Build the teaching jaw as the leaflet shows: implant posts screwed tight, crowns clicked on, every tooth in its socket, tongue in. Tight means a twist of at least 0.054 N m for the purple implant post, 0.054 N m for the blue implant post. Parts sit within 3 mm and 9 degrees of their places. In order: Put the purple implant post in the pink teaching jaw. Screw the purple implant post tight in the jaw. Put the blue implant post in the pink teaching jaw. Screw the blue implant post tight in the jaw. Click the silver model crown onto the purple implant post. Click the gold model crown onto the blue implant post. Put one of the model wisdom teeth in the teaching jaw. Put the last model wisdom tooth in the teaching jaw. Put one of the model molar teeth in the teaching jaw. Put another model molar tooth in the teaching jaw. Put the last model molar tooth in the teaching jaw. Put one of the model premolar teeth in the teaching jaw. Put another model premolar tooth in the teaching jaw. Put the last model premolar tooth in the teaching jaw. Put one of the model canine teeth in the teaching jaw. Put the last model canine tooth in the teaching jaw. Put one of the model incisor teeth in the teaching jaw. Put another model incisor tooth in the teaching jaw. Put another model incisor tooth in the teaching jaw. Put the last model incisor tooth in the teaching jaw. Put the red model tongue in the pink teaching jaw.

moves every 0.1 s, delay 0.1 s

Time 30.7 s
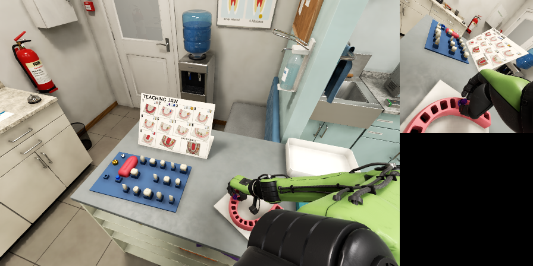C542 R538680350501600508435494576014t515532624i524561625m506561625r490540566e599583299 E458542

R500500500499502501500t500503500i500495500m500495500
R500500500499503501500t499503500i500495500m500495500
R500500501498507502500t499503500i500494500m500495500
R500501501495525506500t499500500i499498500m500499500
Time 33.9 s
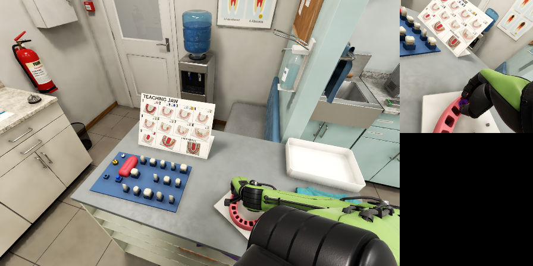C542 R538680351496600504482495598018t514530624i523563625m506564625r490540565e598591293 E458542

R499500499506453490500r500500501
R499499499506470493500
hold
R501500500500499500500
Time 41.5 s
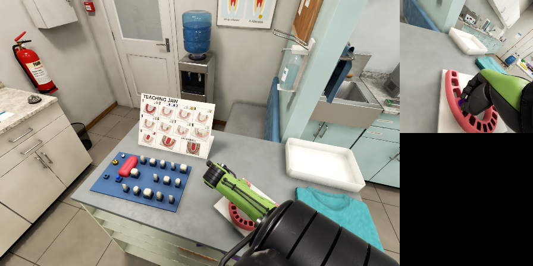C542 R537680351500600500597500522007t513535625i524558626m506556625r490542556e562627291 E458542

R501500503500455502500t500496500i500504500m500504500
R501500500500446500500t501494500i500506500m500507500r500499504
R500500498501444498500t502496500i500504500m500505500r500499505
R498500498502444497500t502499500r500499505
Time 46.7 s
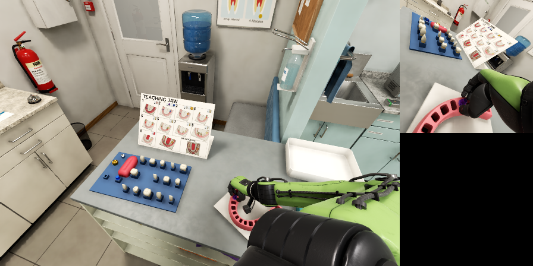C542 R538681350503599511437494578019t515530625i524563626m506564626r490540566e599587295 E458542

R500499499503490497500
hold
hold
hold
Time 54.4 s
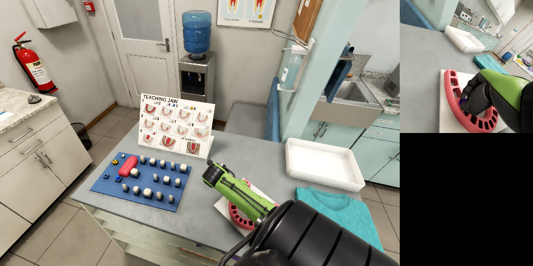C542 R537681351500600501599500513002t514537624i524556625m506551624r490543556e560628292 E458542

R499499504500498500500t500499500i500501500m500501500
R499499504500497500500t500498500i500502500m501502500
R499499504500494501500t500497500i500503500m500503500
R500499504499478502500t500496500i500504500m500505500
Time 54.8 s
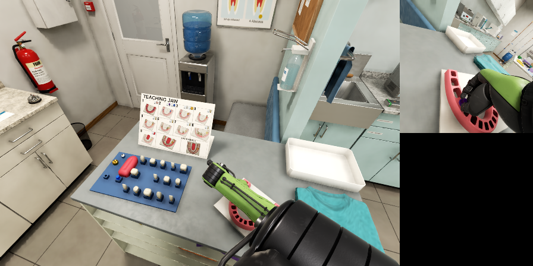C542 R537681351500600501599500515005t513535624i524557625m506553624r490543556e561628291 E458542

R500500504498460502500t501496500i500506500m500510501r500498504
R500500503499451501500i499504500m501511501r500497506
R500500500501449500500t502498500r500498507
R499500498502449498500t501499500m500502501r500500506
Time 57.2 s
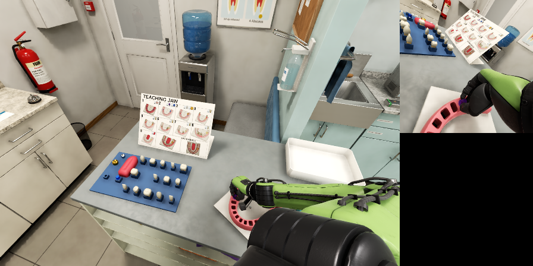C542 R538681351497600505471495596007t515533625i524556626m506555626r490540566e598592292 E458542

R498500500497546499500t502516495i499498498m499497497r500500497
R499499502497548502500t503516495i499495498m499494497r500500497
R499499502498548504500t503514496m499493497r500500497
R499499502498548503500r500500497
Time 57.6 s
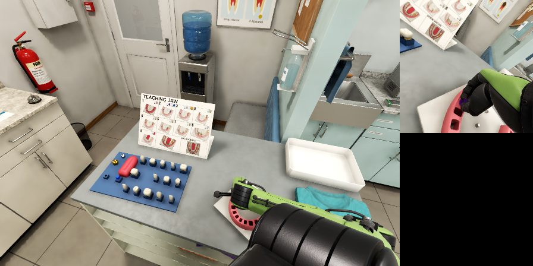C542 R538681351501600501536499593005t514536624i524556625m506556625r490540563e586613284 E458542

R499499502498548501500r500500497
R499499502500548500500t504514495r500501497
R499499502502547499500
R498499502502534498500r500501498
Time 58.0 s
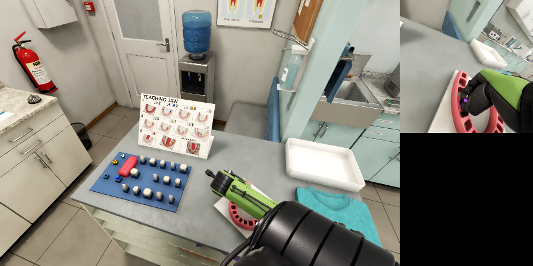C542 R538681351498600499592502538004t514536624i524555625m505556625r490541559e565627289 E458542

R499499503501515499500
Ri498494498m500492496r500501498
hold
Rt504512496i499495498m500493497r500501499
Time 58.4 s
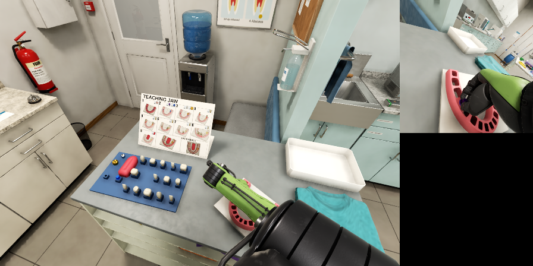C542 R537681351500600500598500517004t514536624i524556625m505556625r490542557e561628291 E458542

R499499503t502506498i500498499m500497498
R499499503500499500500t500499500i501500500m500501500r500499501
R499499503500498500500t500498500i500502500m500502500r500499501
R499499503500497500500t500497500i500503500m500503500
R500500502500483502500t500496500i500505500m500504500
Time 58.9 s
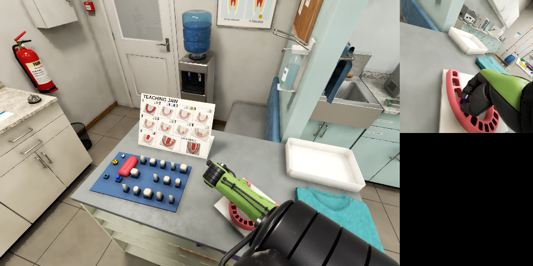C542 R537681352500600500598500520009t513534624i524557625m505558625r490542557e561628291 E458542

R501500500499463502500t501496500i500505500m500505500r500499503
R501500499500450501500i500504500m501505500r500499505
R500500498502447500500m501503500r500499506
R499500498502447498500m501501500r500500505
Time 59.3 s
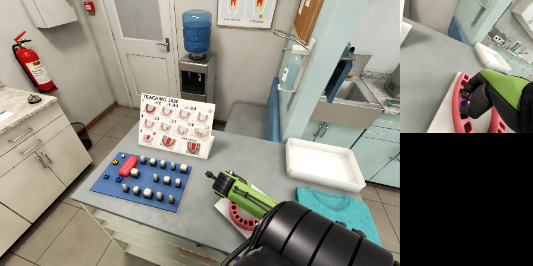C542 R538681352499600499573502569018t514530624i524562625m506564625r490541561e573623287 E458542

R498501499502447495500t501500500r500500504
R499502499504451498500
R502501498504456505500
R502500499502457507500
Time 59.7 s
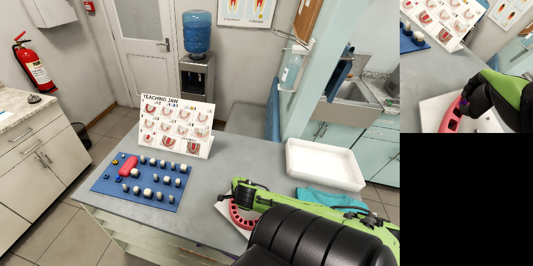C542 R538681351501600504506496600018t515530624i524563625m507564625r490540566e590608285 E458542

R500500499502453499500
R499499499505455491500
R499499499505473493500
R500500500502491497500
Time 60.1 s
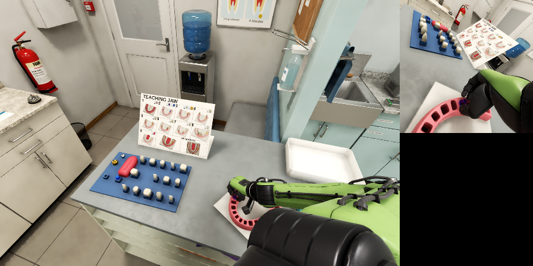C542 R538681351502600510444493582018t515530624i524563625m507564625r490540566e599588294 E458542

hold
hold
R500500500499501501500t500504500i500496500m500495500
R500500500
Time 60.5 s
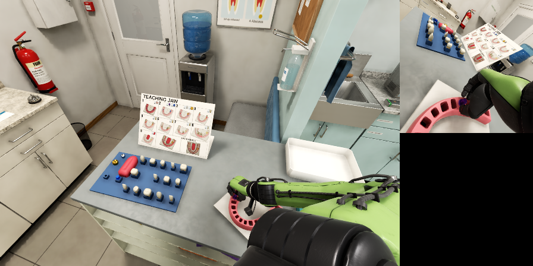C542 R538681351502599510443493582017t515531624i524562625m507563625r490540566e598588295 E458542

R500500500499502501500t500504500i500496500m500495500
R500500500499502501500t500504500i500496500m500495500
R500500500499503501500i500496500m500495500
R500500500498507502500t500499500i500496500m500495500
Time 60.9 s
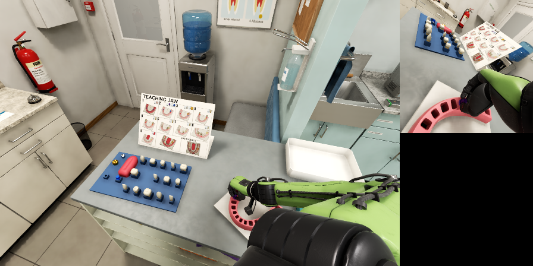C542 R538681351501600509446493584007t515535624i524557625m507556625r490540566e599588295 E458542

R500500501496523506500t500498500i499500500m500495500
R500501501495540508500t500505499i499499500m500498499
R500501500497546503500t501512497i499497499m499497498r500500498
R498500500498544495500t502516495i499494498m499495496r500500497
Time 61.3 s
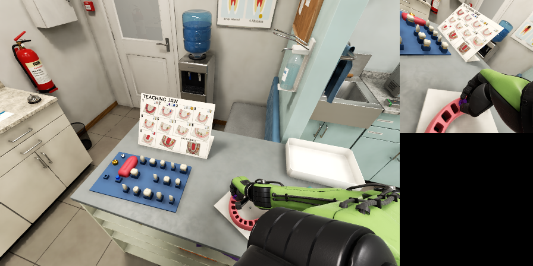C542 R538681351496600504492496600005t514535624i524556625m506554626r490540565e596598288 E458542

R497499501496544495500i499493497m499494496r500500497
R497499502496548500500t503514495i498492497m500494497r500500497
R498499503497551503500t503514496r500500497
R498499502498552503500m500495498r500500497
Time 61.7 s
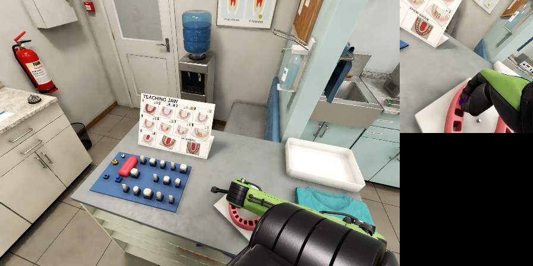C542 R538682351500600499559501581003t513536624i524555625m506553624r490541561e580618284 E458542

R498499502499551501500t504515495m500496498r500501497
R498499503501552499500
R497499503502541498500m500496498r500501498
R498499503501520499500
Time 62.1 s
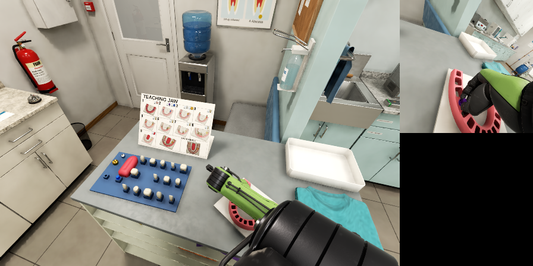C542 R538682351499600499596501528003t513536624i524556625m506553625r490541558e566626289 E458542

Rr500501498
R499499503
hold
Rt502507498i499496498m500497499
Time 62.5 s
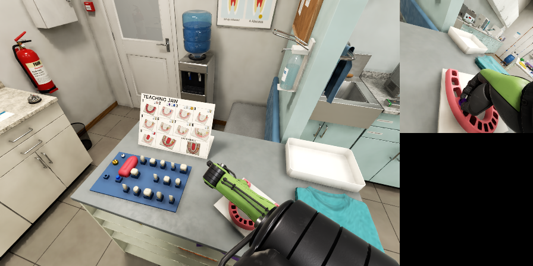C542 R538682351500600500598500518004t514536624i524556625m506553625r490543556e561628291 E458542

R498499504t500499500i500499500m500499500r500500501
R498499504500498501500t500498500i500501500m500502500
Rt500498500i500503500m500503500
R499500504500487501500t500497500i500504500m500504500
R500500503499469502500t501495500i500506500m500508500r500499502
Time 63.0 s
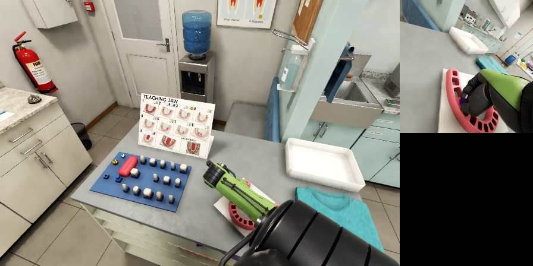C542 R537681351499600499597501526010t513534624i524559625m506557625r490543557e563627290 E458542

R500500501500457502500t501496500m501508500r500499505
R500500499502453501500t501498500r500499505
R500500499502452499500m500502500r500499505
R499500499502453497500t501500500m500499500r500499504
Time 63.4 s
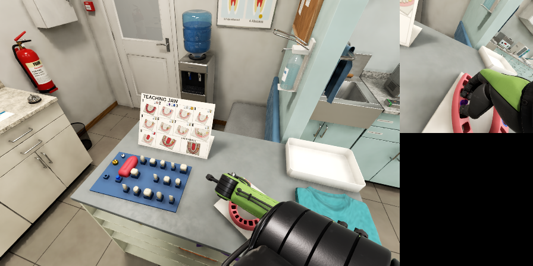C542 R537681352499600499560501580020t514530624i524564626m506565625r490541563e579619285 E458542

R498501499502453496500r500499503
R498501499503453495500
R501500498504454498500r500500501
R503500498503456504500
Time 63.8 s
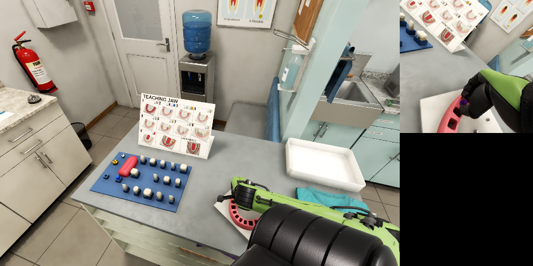C542 R537681352504600504503496600019t515530624i524564626m506564625r490540565e590608285 E458542

R502500499500463507500
R501500500499479505500
hold
hold
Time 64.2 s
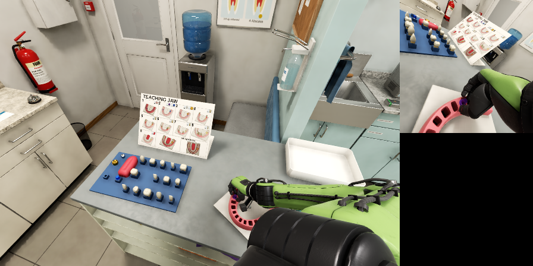C542 R538682351496600505461494592019t515530624i524564626m506564625r490540566e598590293 E458542

hold
hold
Rt500501500i499497500m500498500
R500500500499501501500t500504500i499494500m500495500
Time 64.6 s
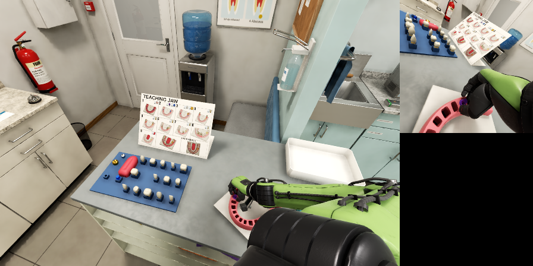C542 R538681351496600505461494592018t515530624i524563626m506563625r490540566e598590293 E458542

Rt500504500i500494500m500495500
R500500500500502500500t500504500i500494500m500495500
R500500500500503500500t500504500i500494500m500495500
R500500500499506500500t500504500i500494500m500495500
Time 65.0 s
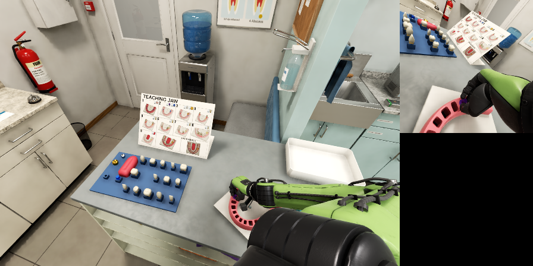C542 R538681351495600504464494593007t515534624i524556626m507557625r490540566e598590293 E458542

R499500500500518497500t500499500i500498499m500495500
R498501501500532492500t501507498i499495498m499496498
R497500500498540494500t502516495i498493497m499495496r500500497
R498500500496543500500t503522491i497490496m499494495
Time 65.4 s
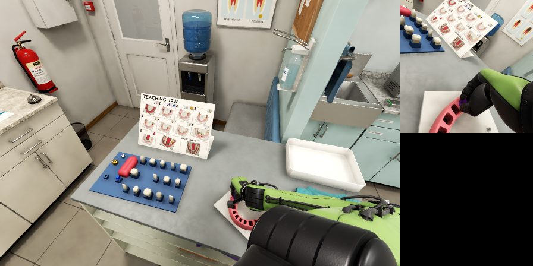C542 R538682351503600504497496600005t514535624i524554626m506554626r490540566e595600288 E458542

R499500502497545504500t503520493m500491495r500500497
R500499502498546504500t504519493i497489496m500489495r500500497
R500499502498546503500
R500499502498547501500r500500497
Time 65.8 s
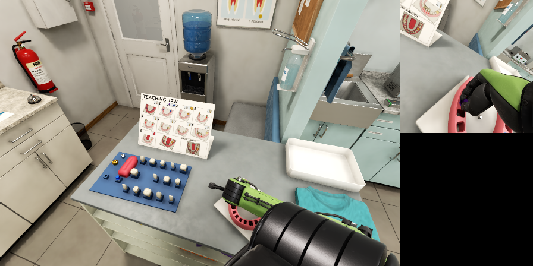C542 R537682351499600499560501580004t513536624i524554626m507556626r490540561e581617284 E458542

R499499501499547500500
R499500501501547499500t506520493i498490496r500501497
R498499501502534498500
R498499501501516499500
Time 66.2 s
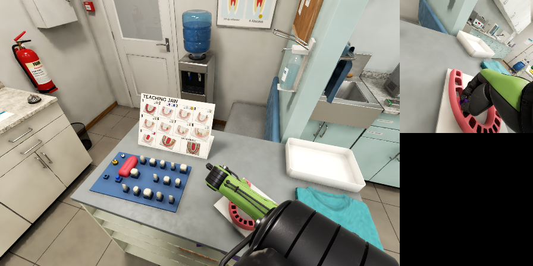C542 R537682351500600499598500521003t513537624i524553626m507556626r490541558e562628290 E458542

Rt504519493i497489496r500501498
hold
Rr500501499
Rt504516494i497492496m499491495r500500501
R498499501500499500500t503507497i499501498m499498497r500499505
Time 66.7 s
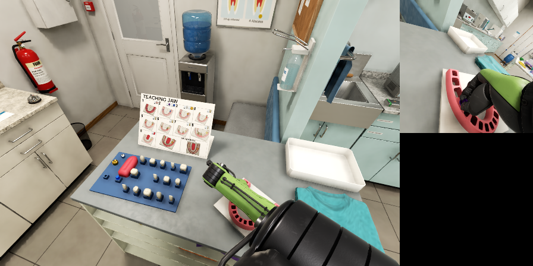C542 R537682351500600500598500517003t513537624i524553626m507556626r490542556e560628291 E458542

R498499501500498500500t502496500i500509500m499505499r500499507
R498499501500498500500t502493501i501509500m500507500r500500507
R500498501500484501500t502492501i500508500m500507500r500499505
R501499500500461502500t500495501i499503500m500504500r500499503
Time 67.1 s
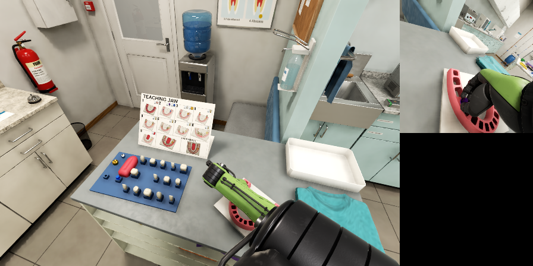C542 R537681352499600499598501522015t515532624i524562626m506562625r490541564e563627290 E458542

R502500499501447502500t500499500m500501500
R501501498502443500500i500499500m500499500
R499501498502442497500
R497501498502443494500
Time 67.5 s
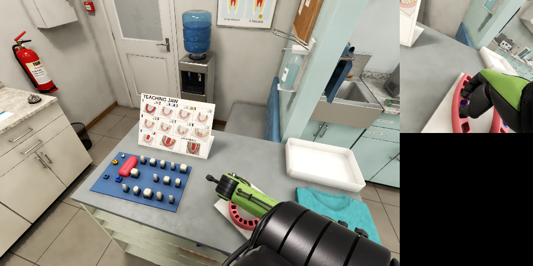C542 R537681352500600499555501584019t515530625i524564625m506564625r490540566e583616284 E458542

R498501498504447497500
R501501498504453504500
R503500498502456507500
R502500499502462501500
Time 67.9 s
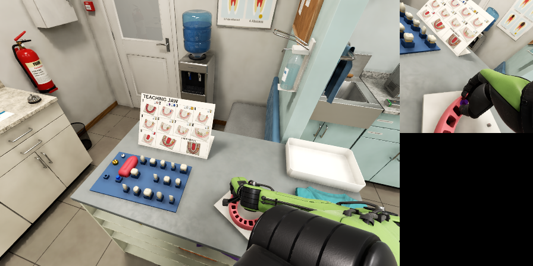C542 R537682351501600505490495599019t515530624i524563625m506563625r490540566e595601287 E458542

R499500499504469493500
R498500498507472489500
R499500498508473489500
R500500499505483493500
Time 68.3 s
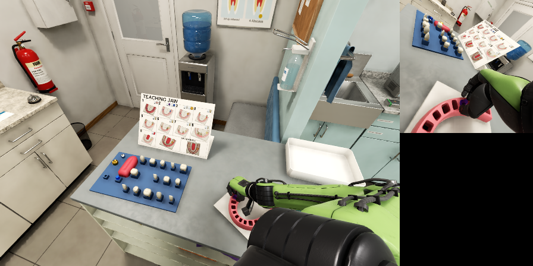C542 R537681351504599511443493582019t515530624i524563625m506563625r490540566e598590293 E458542

R500500500502494497500
R500500500
hold
Rt500504500i500497500m500497500
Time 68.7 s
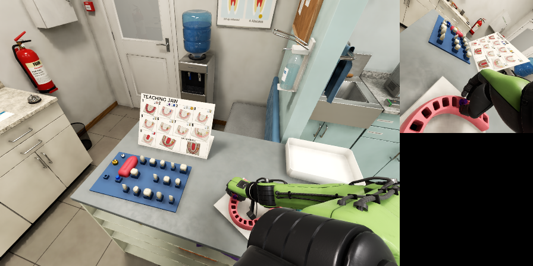C542 R537681351508598517430493571019t515530624i524563625m506563625r490540566e598589293 E458542

R500500500t500505500i500495500m500495500
R500500501500501500500t500505500i500495500m500495500
R500500501500502500500t500505500i500495500m500495500
Rt499500500i500495500m500495500
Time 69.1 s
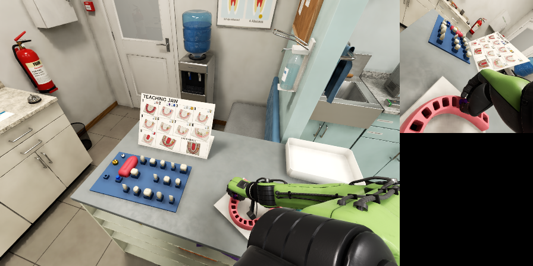C542 R538681351509598517431493572010t515534625i524558626m506558625r490540566e598590293 E458542

R500500501499502501500i500494500m500495500
R500501501499505502500i500494500m500497500
R500501501496513505500t501510497i499497498m500498498
R501501500494522509500t502518494i498496497m500496497r500500497
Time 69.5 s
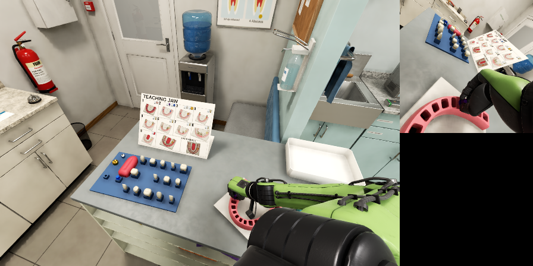C542 R538681351508598516434493575006t515533625i525554626m506554626r490540566e598590293 E458542

R502501501493527511500t503524491i497493496m499492495
R501500502494529511500t504521492m499490495r500500497
R500500501497534505500t504520493r500500497
R498500502498539497500
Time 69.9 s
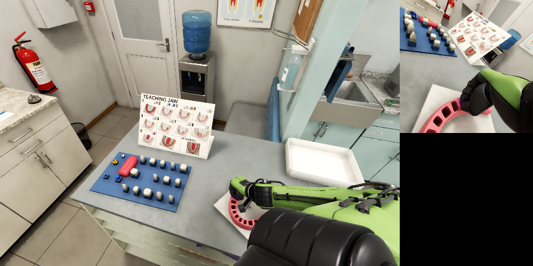C542 R538682351497600506467494594004t514536624i523554625m506556625r490540563e598593292 E458542

R497500502497543494500i498491496r500500497
R498500502496549500500
R499500502497555505500r500501497
R500500502498557504500
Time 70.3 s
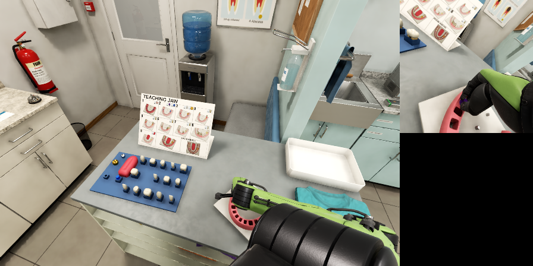C542 R538682352501600500541499591004t515536624i523554625m505555625r490540559e582617284 E458542

R499500502498557501500
R498500502500558499500i498492497r500501498
R497500502502550498500
R497500502502529498500
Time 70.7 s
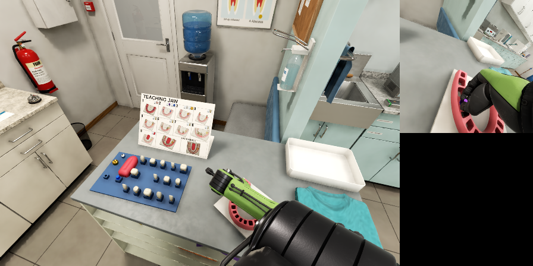C542 R538682352499600500595501530004t515536624i523554625m505556625r490542556e562628291 E458542

hold
hold
R499499502t503518493i499492497r500501500
R499498503500498500500t501508498i499496499m500495498
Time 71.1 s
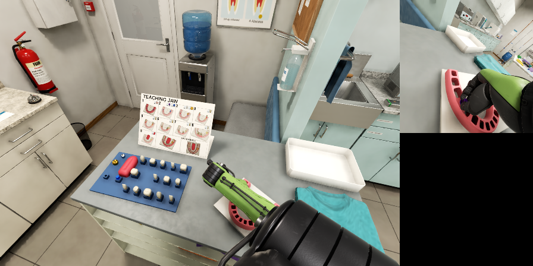C542 R537682352500600501599500514004t514537624i523555625m505556625r490542556e560628292 E458542

Rt500499500i500501500m500501500r500499500
R499498503500495501500t500498500i499502500m500502500r500499500
R500499502499478502500t501497500i500503500m500503500
R501500501499461502500t501496500i500504500m500503500
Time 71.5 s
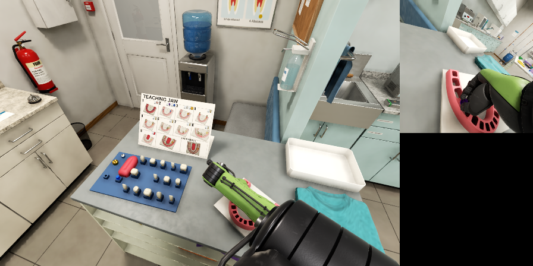C542 R537681352500600500599500517007t514535625i523556625m505558626r490542556e561628292 E458542

R501500499500453501500t500495500i500507500m500505500r500499503
R500500498501452500500t500497500r500499505
R499500499502452498500m501502500r500499505
R498500499502452496500t501500500r500499506
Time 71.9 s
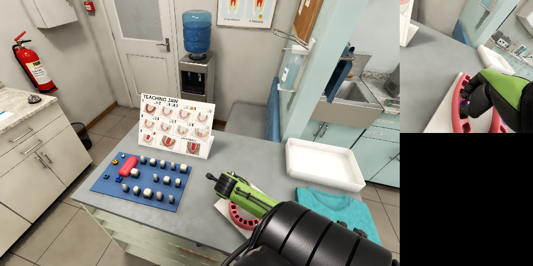C542 R538681352499600499562501578018t514530625i523563625m505564626r490541559e580618285 E458542

R498501499502451495500r500499505
R498501498502455495500r500500504
R499500498502472497500
R500500499501489499500
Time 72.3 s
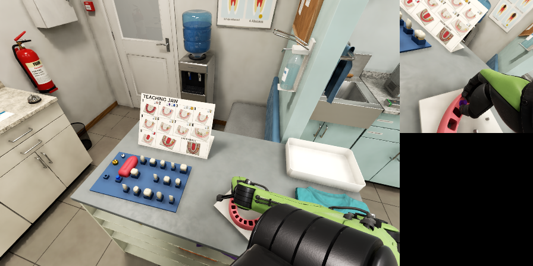C542 R537681352506600503506497600019t515530625i523563625m506564626r490540565e591607285 E458542

hold
hold
hold
hold
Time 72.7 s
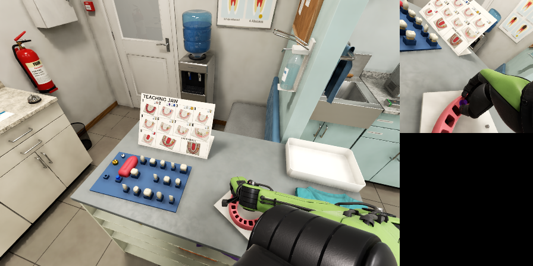C542 R537681352506600504496496600019t515530625i523563625m506564626r490540566e592605286 E458542

R501500500
hold
hold
hold
R501500499500501500500t500506500i501495500m500494500
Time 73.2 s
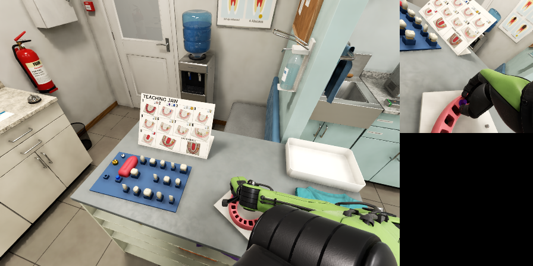C542 R538682352506600504496496600019t515530625i523563625m506564626r490540566e592605286 E458542

R501501499500502501500
Rt500506500i500495500m500494500
R500501500500501500500t500500499i500494500m500494500
R500503501500503500500t500499500i500495500m500494500
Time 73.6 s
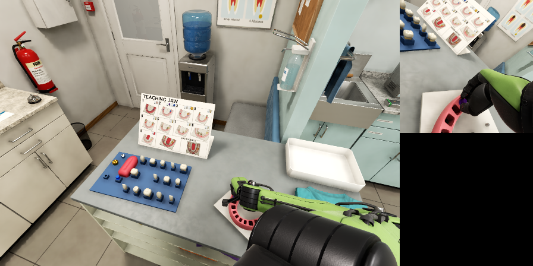C542 R538682351505600504498496600008t515535625i524558626m506557626r490540566e592605286 E458542

R500505501499505500500t500501499i500497499m500496499
R500504500499512502500t502510497i499497498m500497497r500500499
R501504501498520503500t503518495i498494497m499493495r500500497
R501504502498524503500t504521492i497490496m499488493
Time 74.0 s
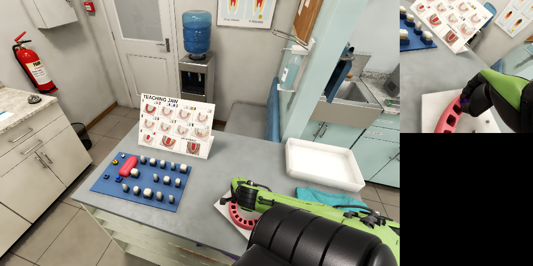C542 R538682351504600502511497599005t514536623i524556625m507556626r490540565e589609285 E458542

R501503502499524504500t505520493r500500497
R501503502499524504500t506519493m499488494r500500497
R501503502499524503500
R501503501499525502500i498492497r500500497
